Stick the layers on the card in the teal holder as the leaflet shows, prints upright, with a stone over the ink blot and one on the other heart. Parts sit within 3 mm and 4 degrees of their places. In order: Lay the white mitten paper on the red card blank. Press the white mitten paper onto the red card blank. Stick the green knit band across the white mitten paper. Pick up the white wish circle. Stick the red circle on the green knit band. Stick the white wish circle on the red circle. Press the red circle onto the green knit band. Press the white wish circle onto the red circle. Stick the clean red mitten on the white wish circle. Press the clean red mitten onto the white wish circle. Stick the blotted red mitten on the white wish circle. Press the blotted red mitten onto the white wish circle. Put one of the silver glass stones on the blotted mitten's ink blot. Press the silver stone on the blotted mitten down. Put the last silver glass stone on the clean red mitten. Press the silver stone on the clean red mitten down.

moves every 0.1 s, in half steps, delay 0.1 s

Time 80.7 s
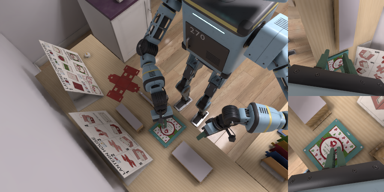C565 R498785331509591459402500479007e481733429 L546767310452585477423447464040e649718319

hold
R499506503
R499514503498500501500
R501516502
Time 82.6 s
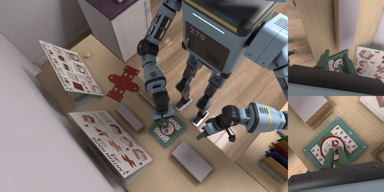C565 R501787331509590458402500478014e482735430 L546767310452585477423447464040e650718319

R503510501
R500508500
R500508500
hold
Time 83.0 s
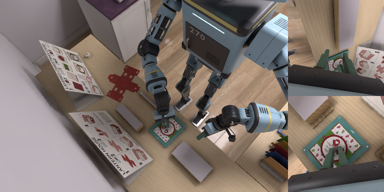C565 R501789331509590458402500479014e482735430 L546767310452585477423447464040e649718319

hold
R500506500
R500508500
hold
hold
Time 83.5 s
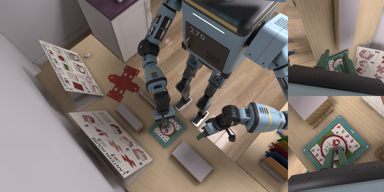C565 R501789331509590458402500479014e482735430 L546767310452585477423447464040e649718319

R500498500
R501488502502500499507
R496468508
R487452517
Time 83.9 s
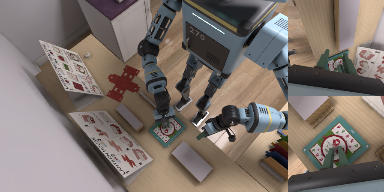C565 R501787332509591459402500478021e481734430 L546767310452585477423447464040e650718319

R473452539
R461458558500498500500
R451466572
R447474580
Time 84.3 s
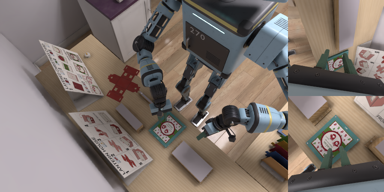C565 R494777342509590458402499478021e471733441 L546767310452585477423447464040e650718319

R446486584
R445492585e464500586
R443498585
R444504583502498499500
